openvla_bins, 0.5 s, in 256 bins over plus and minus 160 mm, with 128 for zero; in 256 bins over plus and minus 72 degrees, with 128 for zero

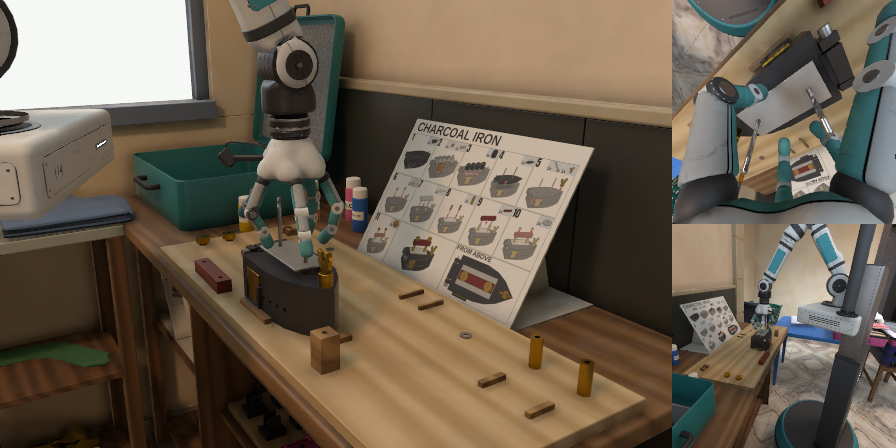R -63 16 954, 2 96 30, 87 -16 47, 70, tips 0 -43 146, 113 -37 129, 26 35 147, -25 35 146, -113 -36 129. Base. Camera 428, -1 -96 -29

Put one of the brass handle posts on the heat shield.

128 123 127 128 128 128 111 128 129 128 128 128 128 127 127 128 128 127 128 128 128 128 128 128 128
